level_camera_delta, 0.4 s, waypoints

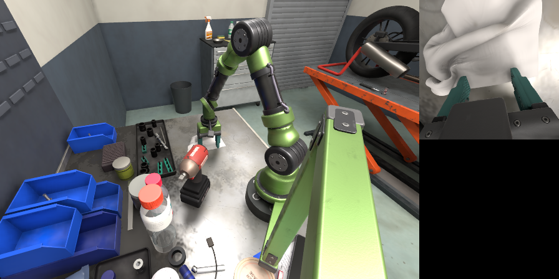R -3 546 646, 0 100 0, 96 0 27, 70. Camera 1459, 0 62 79, 100 0 0

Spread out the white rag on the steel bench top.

R501502515500500500499
